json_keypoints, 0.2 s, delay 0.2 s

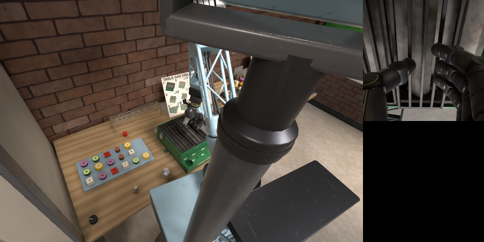R 569 -170 137, 3 0 -100, 19 -98 1, 32, tips 0 -25 175, 30 20 175, 0 30 179, -30 30 178. Base. Camera -126 310 947, 63 -37 -68, -43 -90 9
{"arm": {"points": [564.8, -169.2, 256.9, 563.9, -144.3, 136.7, 573.7, -195.2, 137.3], "thumb": [0.0, -25.2, 175.4], "index": [30.3, 20.4, 175.4], "middle": [0.0, 29.9, 178.7], "ring": [-30.3, 29.8, 178.4]}, "base": [0.0, 0.0, 0.000]}

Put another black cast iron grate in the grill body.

{"arm": {"points": [564.4, -168.7, 254.2, 565.0, -151.0, 134.0, 572.0, -187.4, 134.4], "thumb": [0.0, -4.6, 166.9], "index": [30.3, 20.0, 175.3], "middle": [0.0, 15.8, 174.4], "ring": [-30.3, 15.9, 174.3]}}
